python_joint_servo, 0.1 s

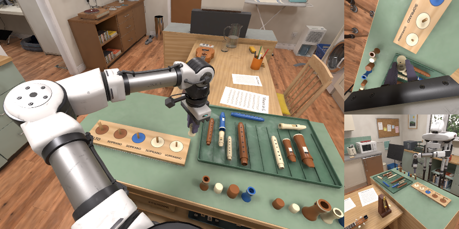R joints -53 107 88 116 -106 -85 -1, 672 -51 196, 0 0 -100, 88 48 0, 21. Torso joints 678. Base. Camera 253 4 654, 72 3 -69, 5 -100 0
arm.servo_j([-0.921, 1.860, 1.531, 2.023, -1.848, -1.477, -0.024])
arm.gripper.move(0.021)
torso.move(0.678)
base.move(0.000, 0.000, 0.000)

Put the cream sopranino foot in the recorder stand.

arm.servo_j([-0.947, 1.857, 1.560, 1.982, -1.838, -1.464, -0.205])
arm.gripper.move(0.000)
